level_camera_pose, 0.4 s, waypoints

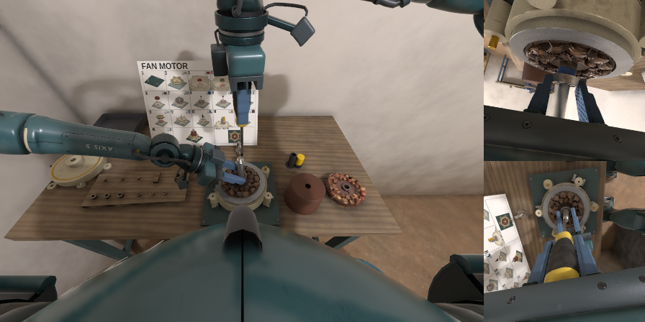R -1 195 290, 0 100 1, 14 1 -99, 29. L -7 401 288, 79 60 11, -14 0 99, 33. Base. Head 0 50. Camera 492, 0 76 64, 100 0 0
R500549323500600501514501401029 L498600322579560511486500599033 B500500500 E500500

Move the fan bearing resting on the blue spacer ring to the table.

R500551323500600500514500401000 L498599323580560502498500600000 E501500
